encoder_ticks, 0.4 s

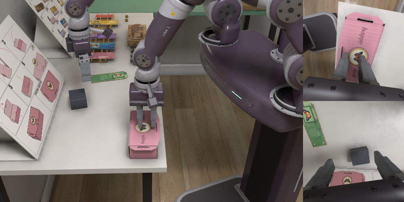R joints 15 35 17 85 0 44 -8, 492 -304 122, -1 0 -100, 12 99 0, 94. L joints -36 28 30 94 -1 28 -76, 376 -36 69, 1 0 -100, 93 -38 1, 27. Torso joints 677. Base. Camera 664 703 726, -31 -75 -59, -93 38 1
2218,2446,2243,3012,2048,2544,1957,94,1643,2362,2395,3114,2042,2364,1181,27,677,0,0,2048

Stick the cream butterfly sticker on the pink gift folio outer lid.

2218,2446,2244,3012,2048,2543,1957,94,1647,2381,2381,3087,2041,2386,1178,27,677,0,0,2048
